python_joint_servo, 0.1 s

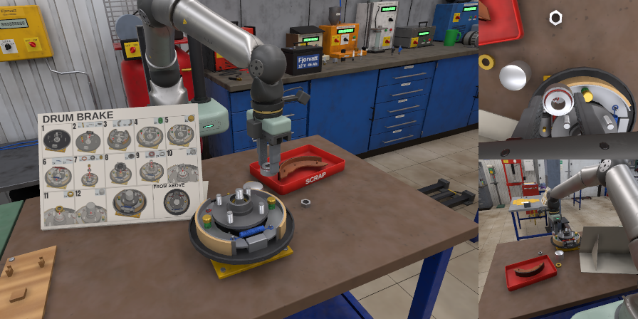R joints 11 52 38 73 -32 66 -67, 660 114 157, -1 0 -100, 99 10 -1, 39. Torso joints 586. Camera 1232 -169 487, -84 31 -44, 37 93 -6
arm.servo_j([0.188, 0.899, 0.660, 1.279, -0.550, 1.150, -1.162])
arm.gripper.move(0.039)
torso.move(0.586)

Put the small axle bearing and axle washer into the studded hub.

arm.servo_j([0.233, 0.914, 0.679, 1.190, -0.554, 1.224, -1.323])
arm.gripper.move(0.000)
